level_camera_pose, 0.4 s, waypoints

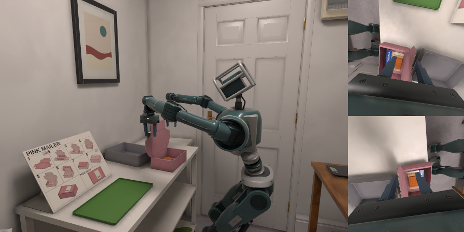R -21 335 1599, 2 100 -3, 94 -3 -34, 50. L -147 335 1323, 3 100 2, -91 2 41, 50. Base. Camera 574, 0 17 99, 100 1 0
R495584650502600497594497466050 L463584581503600502409502541050 B500500500

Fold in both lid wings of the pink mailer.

R489587649501600496591497459050 L458586583504600502409502541050
